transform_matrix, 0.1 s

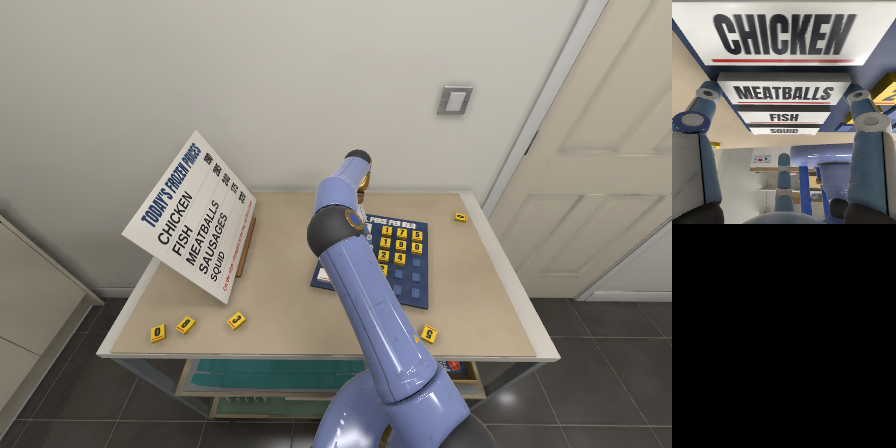R 528 131 55, -47 12 -87, -61 -75 23, 136, tips 0 -82 147, 67 41 148, -59 34 151. Base. Camera 21 152 681, 70 1 -71, 1 -100 0
matrix: 0.630 -0.615 -0.474 0.528 -0.648 -0.753 0.115 0.131 -0.428 0.235 -0.873 0.055; gripper: 0.136; thumb: 0.000 -0.082 0.147; index: 0.067 0.041 0.148; middle: -0.059 0.034 0.151
base: 0.000 0.000 0.000

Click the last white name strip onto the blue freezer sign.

matrix: 0.629 -0.615 -0.476 0.528 -0.647 -0.753 0.120 0.130 -0.432 0.232 -0.871 0.055; gripper: 0.142; thumb: 0.000 -0.083 0.146; index: 0.072 0.041 0.146; middle: -0.069 0.040 0.147
